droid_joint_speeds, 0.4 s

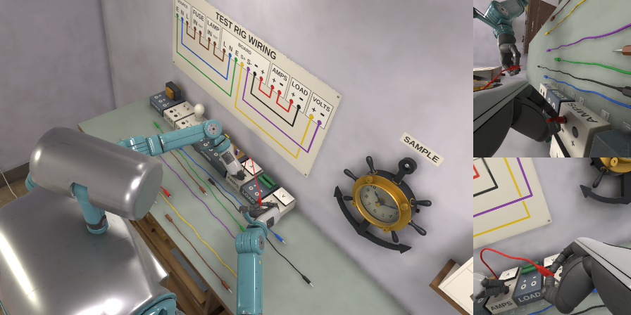R joints 38 20 -46 101 4 -48 105, 587 -14 129, 36 78 -51, 91 -42 0, 1, tips 18 35 106, 19 56 108, 6 44 65. L joints 64 19 -40 45 87 -67 -116, 661 150 67, 54 -17 -82, 29 96 -1, 0, tips 11 -38 123, 16 -57 126, 7 -45 62. Torso joints 297. Base. Camera -49 -419 1136, 52 44 -73, 74 -65 13

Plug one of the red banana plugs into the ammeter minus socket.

[0.00, 0.00, 0.00, 0.01, 0.00, 0.00, 0.00, 1.00, 0.000, 0.000, 0.000, 0.000, 0.000, 0.000, 0.000, 0.000, 0.000, -0.07, 0.06, 0.00, 0.17, -0.02, 0.01, 0.09, 1.00, 0.000, 0.000, 0.000, 0.000, 0.000, 0.000, 0.000, 0.000, 0.000, 0.000, 0.000, 0.000, 0.000]
